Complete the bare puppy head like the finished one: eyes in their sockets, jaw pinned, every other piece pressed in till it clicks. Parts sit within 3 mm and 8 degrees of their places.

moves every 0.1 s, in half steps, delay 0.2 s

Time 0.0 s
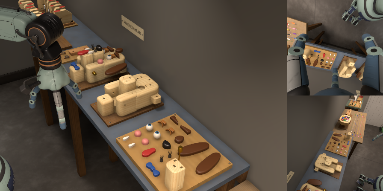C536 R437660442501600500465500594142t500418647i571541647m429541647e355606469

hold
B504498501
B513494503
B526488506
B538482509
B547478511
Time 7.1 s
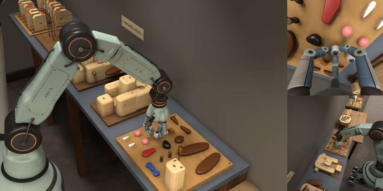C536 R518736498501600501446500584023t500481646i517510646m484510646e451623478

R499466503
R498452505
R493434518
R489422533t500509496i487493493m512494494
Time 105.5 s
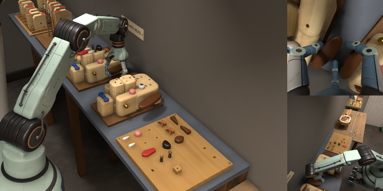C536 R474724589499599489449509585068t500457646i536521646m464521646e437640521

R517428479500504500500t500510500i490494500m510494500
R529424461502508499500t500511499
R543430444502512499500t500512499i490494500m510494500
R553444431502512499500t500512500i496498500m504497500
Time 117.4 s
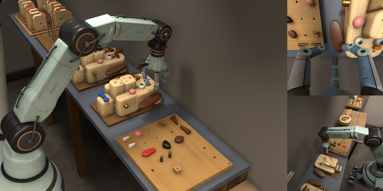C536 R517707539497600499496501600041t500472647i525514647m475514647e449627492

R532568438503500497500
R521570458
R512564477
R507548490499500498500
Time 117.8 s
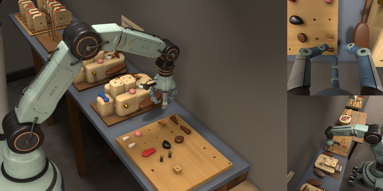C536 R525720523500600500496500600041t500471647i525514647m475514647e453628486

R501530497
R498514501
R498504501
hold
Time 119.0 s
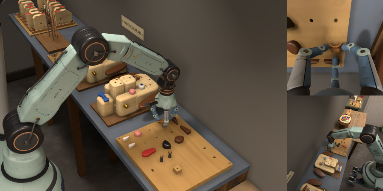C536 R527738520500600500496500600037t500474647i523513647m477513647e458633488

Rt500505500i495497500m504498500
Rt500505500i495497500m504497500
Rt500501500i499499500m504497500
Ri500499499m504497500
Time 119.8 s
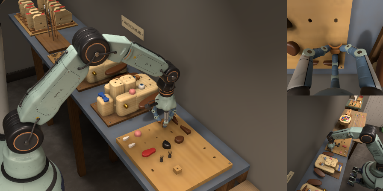C536 R527739520500600500496500600024t500478647i519511647m486508647e459633488

R500504500m505497500
Ri498499499m501499499
Rt500506498i492495497m507496496
Rt500511496i486492493m512493492
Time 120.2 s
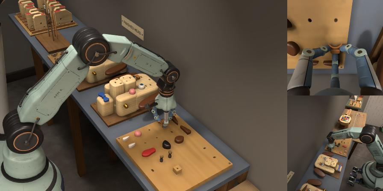C536 R527739520501600500496500600021t500478647i519511647m490506647e459633488

Rt500514494i483490491m516491490
R500500500
R500492500
R500480500
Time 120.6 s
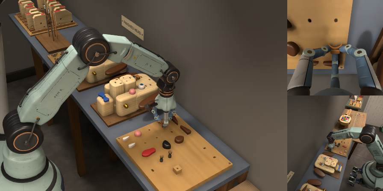C536 R527739520500600500496500600017t500480646i517510646m491505646e459633488

R499464503
R498446505
R492426517
R485414531
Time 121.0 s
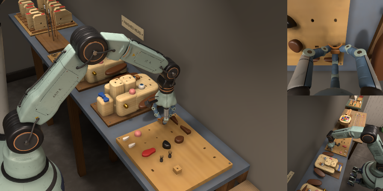C536 R526734520501600500496500600017t500480646i517510646m491505646e458632487

R477414547
R472416560
R469426568
R465436574
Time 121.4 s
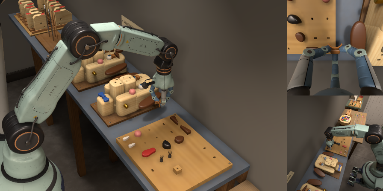C536 R522715528501600500496500600017t500480646i517510646m491505646e451627487

R460448583
R460462588
R461480585
R465498574
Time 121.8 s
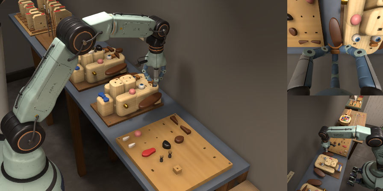C536 R514702545501600500496500600017t500480646i517510646m491505646e447626492

R475520553
R484532533
R492532517
R497526503
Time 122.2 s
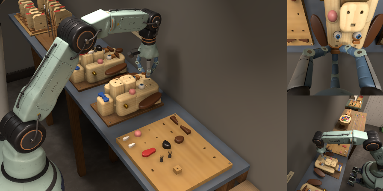C536 R508703560500600500496500600017t500480646i517510646m491505646e446629500

R499516498
Ri485489492
R502500499
hold
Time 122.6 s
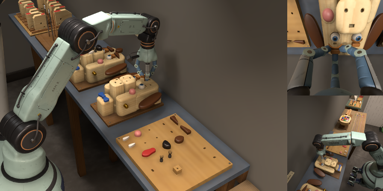C536 R507708561500600500496500600017t500480646i517510646m491505646e447630501

R500502500t500508496i489492495m510495494
R500514500495500504500
R501526502492500508500
R503534503494500507500
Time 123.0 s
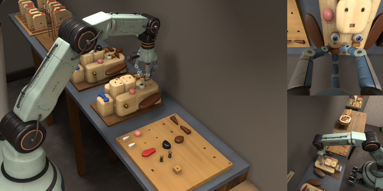C536 R507708561500600500496500600018t500480646i518510646m492505646e447631501

R502532499
R501522497498500501500
R501510497
R501504502
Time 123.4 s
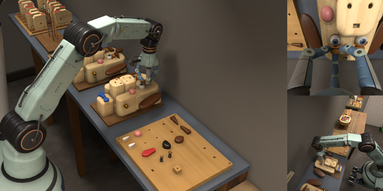C536 R508715561496600496496503600018t500480646i518510646m492505646e450635504

R502504504
R499504503m509494494
R496502502
R497502499
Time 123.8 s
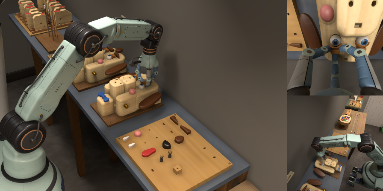C536 R508716561496600496496504600018t500480646i518510646m492505646e450636505

R498504496
R500504496
R503504497
R502506499t500510496i487492493m511494494
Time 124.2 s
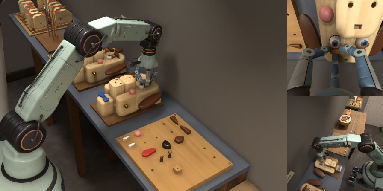C536 R507716561496600496496504600018t500480646i518510646m491505646e450635505

R500508500t500512495i485491492m512493493
R500506500t500513495i484490491m514492492
Rt500509497i489492495m509494495
Rt500509496i489492494m510494494
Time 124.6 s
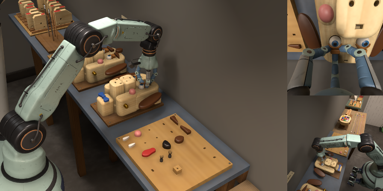C536 R508718561496600496496504600017t500480646i517510646m491505646e450636505

Rm509494495
Rt500507497i491494496m508495496
Rt500502499i497498499m503498499
R500500500t500499500i501501500m499501500
Rt500497500i503502500m497502500
R500500500t500495500i504502500m496503500
Rt500494500i505502500m487507500
R500496500t500497500i503501500m489507500
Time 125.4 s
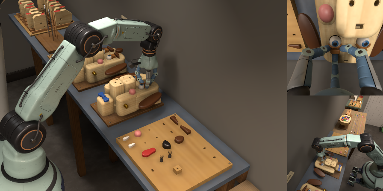C536 R508717561496600496496504600022t500477646i519512646m489506646e450636505

R500488500t500501500i500499500
R502480499i499499500m496502500
R500468496m499500500
R499458487t500497500i503502500m497502500
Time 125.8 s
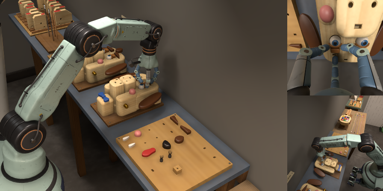C536 R508716561496600496496504600035t500474646i522513646m479513646e450635505

R494456466501506497500i503502500
R490460443501512497500
R488468422498516496500
R486480408498520496500
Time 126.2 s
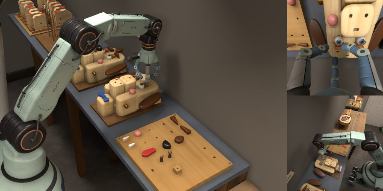C536 R507707556497600497499503600039t500472646i524514647m476514646e448631501

R484494404498522496500
R484506404498522496500
R484518404498520496500
R483528407498520496500
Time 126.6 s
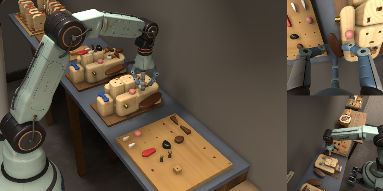C536 R503704536499600496515504599041t500472646i525514647m475515646e440620488

R485540412498522496500
R486552419498522495500
R488562429498520495500
R490570439498520496500
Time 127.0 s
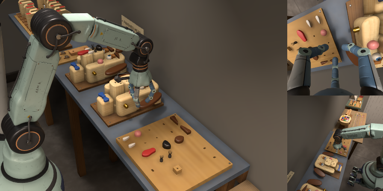C536 R499712516502600496531503595041t500472646i525514647m475515646e432614478

R493568459499514498500
R495560478499508498500
R498544490
R499528498
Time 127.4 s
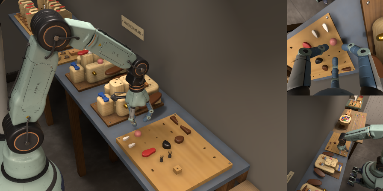C536 R497726504504600495542503591041t500472646i525514647m475515646e432613476

R500512500
R500504500
hold
hold
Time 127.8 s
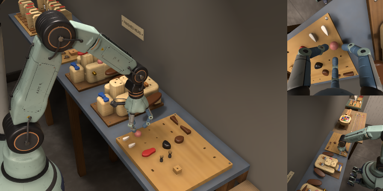C536 R497732504504600495543503590041t500472646i525514647m475515646e435615477

R500510500
R498522501
R498528501
R500528500t500504500i496498500m504498500
R499522498
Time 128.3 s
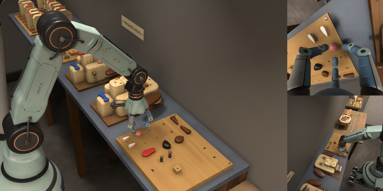C536 R497734504504600495543503590041t500472646i525514647m475515646e437615478

R499514498t500504500i496498500m504498500
R500506500t500504500i496498500m504497500
Rt500504500i496498500
Rt500504500i496498500m504497500
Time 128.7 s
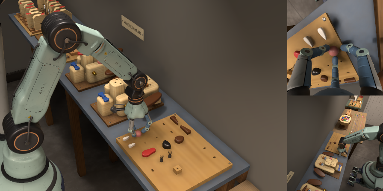C536 R497739504504600495543503590033t500476646i521512647m479513646e439617479

Rt500499500i496498500m499500500
Ri496497500m499500500
R500502500i496497500
Ri496497500
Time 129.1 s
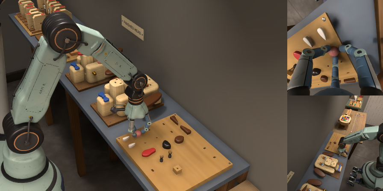C536 R497739504504600495543503590027t500478647i517510647m481512647e439617479

R500502500i495498500
Ri497499500
Rt500504498i495497497m506497497
Rt500509497i490494494m512493495
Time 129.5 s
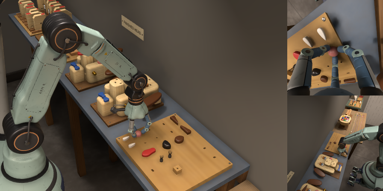C536 R497739504504600495543503590026t500476647i513507647m479512647e439617479

Rt500513495i484491490m517490492
hold
R500492500
R500482500
R501464502
R498448505
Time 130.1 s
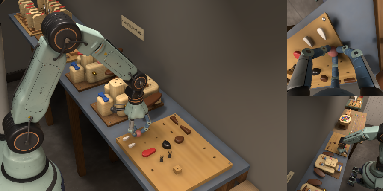C536 R497738504504600495543503590022t500478646i511506646m481511646e439617479

R493432518
R489420535
R484418553
R481422565
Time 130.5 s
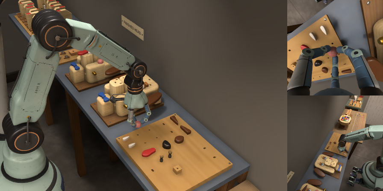C536 R496725507504600495543503590022t500478646i511506646m481511646e433614476

R478430573
R474438579
R472448585
R471454589
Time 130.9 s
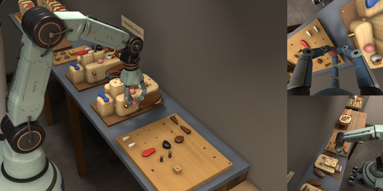C536 R492709521505600495543503590022t500478646i511506646m481511646e427612476

R470462592
R469468594500500500500
R468480597i486493491
R468492597
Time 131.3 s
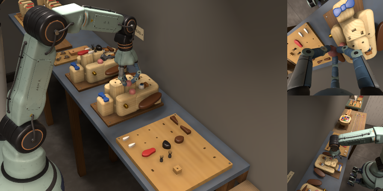C536 R485699541504600494543503590022t500478646i511506646m481511646e427613482

R469508594
R472522586
R479534562
R486542537
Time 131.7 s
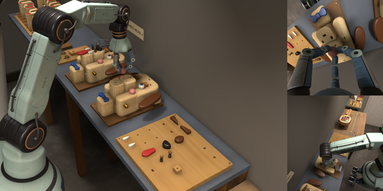C536 R479698562504600494543504590021t500478646i511506646m481511646e430618494

R493536518
R500526504
R502514499t500512495i486494493m516491492
hold
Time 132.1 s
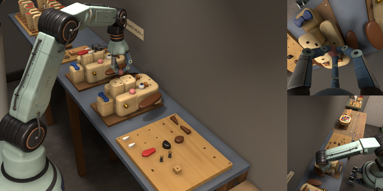C536 R476706570504600494543504590021t500478646i511506645m481511646e432622502

hold
hold
R497514499
R497528499497500499500
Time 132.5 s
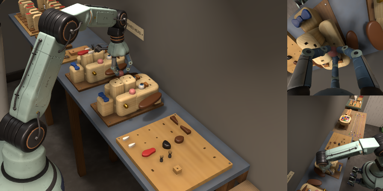C536 R477707570504600494543503590021t500479646i511506646m481511646e432623502

R498534501
R498532501499500498500
R499522498
R501510497
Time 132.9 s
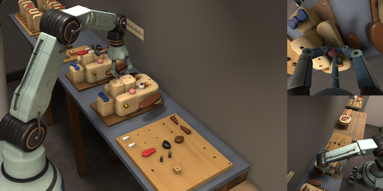C536 R476713570505600493543504590021t500479646i511506646m481511646e432624503

R503504501
hold
R499504503
R496506502
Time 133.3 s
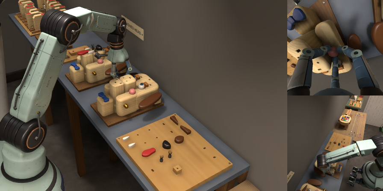C536 R476715570505600493543504590021t500479646i511506646m481511646e433624504

R497506499
R499504498
R501502497
R503504497
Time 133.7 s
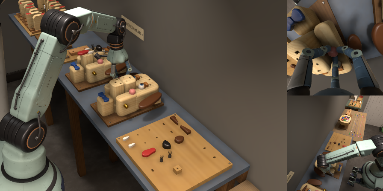C536 R476716570505600493543504590021t500479646i511506646m481511646e433624504

R502506499
R500506500i486493492m515489492
R500506500
hold
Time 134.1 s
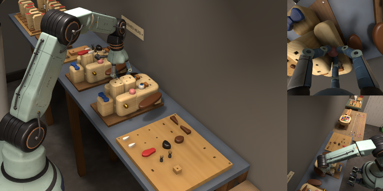C536 R476717570505600493543504590021t500479646i511506646m481511646e433624504

hold
R500504500t500509496i490495494m512492494
R500502500t500503499i496498498m504497498
Rt500499500i501501500m499501500
Rt500497500i503502500m497502500
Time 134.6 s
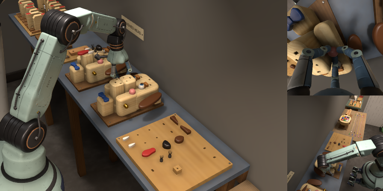C536 R476717570505600493543504590021t500479646i511506646m481511646e433624504

R500502500t500495500i504502500m496502500
R500500500
R500490500t500498500i505503500m498501500
R502478499t500501500i508505500m501500500
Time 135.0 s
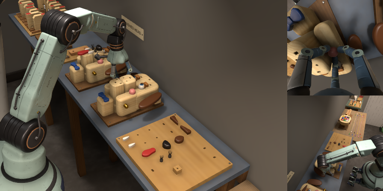C536 R476717570505600493543504590028t500476646i514508646m478513646e433624504

R501462497500502500500t500501500m501500500
R503448492500504500500
R505444476501506502500t500499501i503501501
R505452461501508502500
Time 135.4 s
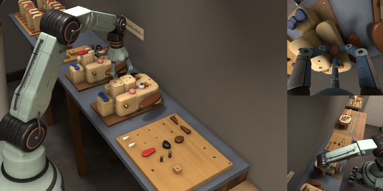C536 R476712570505600493544504590035t500474646i520512646m477513646e432623503

R505468456502508499500
R505488461500506500500
R504506474
R503514488500502500500
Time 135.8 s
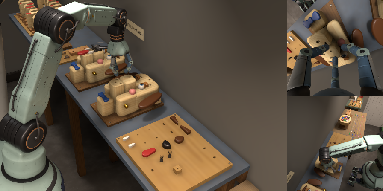C536 R477702562505600494548503587037t500473647i523513647m477513646e430619495

R500510496
hold
hold
hold
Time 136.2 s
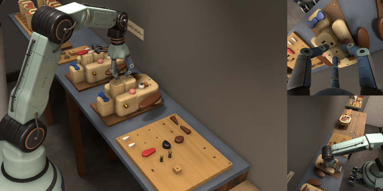C536 R478704559504600494550503586037t500473647i523513647m477513646e429618493

Rt500497501i502502501m497501501
Rt500484504i513508504m486508504
Rt500465504i531518504m469518504
Rt500456501i541524500m459524501
Rt500462496i536521496m464521496
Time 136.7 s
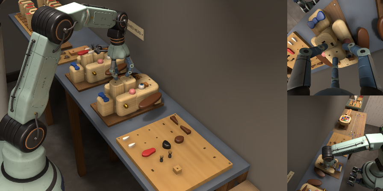C536 R477704559504600494550503586053t500465650i529517649m471517649e429618493

Rt500476495
Rt500487496
Rm496502499
hold
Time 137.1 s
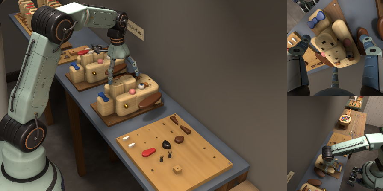C536 R477704559504600494550503586142t500421647i569540648m432540647e429618493

Rt500501500i499500500m501499500
R502500495t500515500i490494500m510494500
R502498484t500514501m510494500
R503492468500502500500t500512500i491495500m509495500
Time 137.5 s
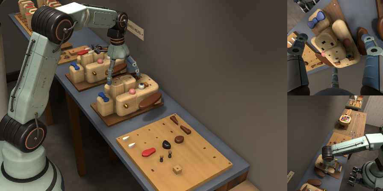C536 R477704558504600494550503586142t500418646i570540647m430540647e429618493

R508488453501504502500t500506499i491495499m509495499
R509488446501506502500t500505500i491495500m509495500
R509488441500508500500t500504500i491495500m510494500
R509490441500510500500t500506500i490494500m510494500
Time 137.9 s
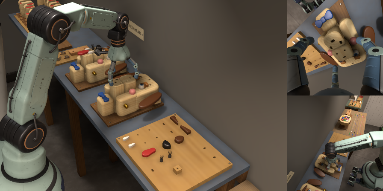C536 R478702550504600495552503585116t500433647i557533647m443533647e428615488

R509490441503510501500t500507500i490494500m510494500
R509492441503510501500t500508500i490494500m510494500
R509496441500510500500t500508500i490494498m510494498
R509502441500510500500t500508500i490494494m510494494
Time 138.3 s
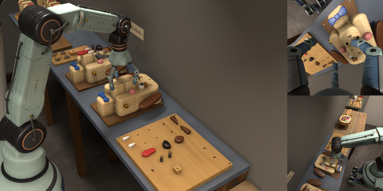C536 R480700537503600496558501581094t500441647i545526647m455526647e424612480

R508506440501510502500t500508500i490494490m510494490
R507510442501510502500t500508500i489494488m511494488
R508516444500510500500t500511495i490494491m510494491
R509520446500510500500t500512492i491495495m509495495
